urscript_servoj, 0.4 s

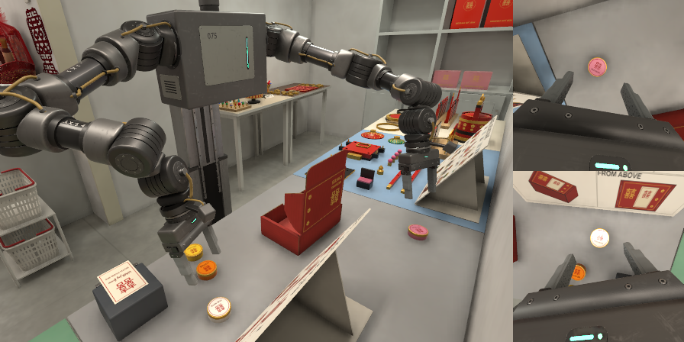R joints 51 64 -70 109 -63 -24 101, 468 -394 145, 27 12 -96, 38 -92 0, 84. L joints 72 20 -81 48 -63 -15 88, 704 226 146, 27 -12 -96, -40 -92 0, 84. Torso joints 886. Base. Camera 885 -626 577, -65 63 -43, 71 71 -4
servoj([0.8953, 1.1216, -1.2172, 1.9096, -1.0965, -0.4214, 1.7681]) # right
rq_move(60) # right
servoj([1.2533, 0.3460, -1.4113, 0.8458, -1.0973, -0.2543, 1.5392]) # left
rq_move(60) # left
set_torso([0.886])
set_base([0.000, 0.000, 0.0000])

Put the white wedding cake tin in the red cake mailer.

servoj([0.8952, 1.1229, -1.2125, 1.9108, -1.1003, -0.4205, 1.7688]) # right
servoj([1.2541, 0.3489, -1.4085, 0.8528, -1.0995, -0.2578, 1.5427]) # left
set_torso([0.850])
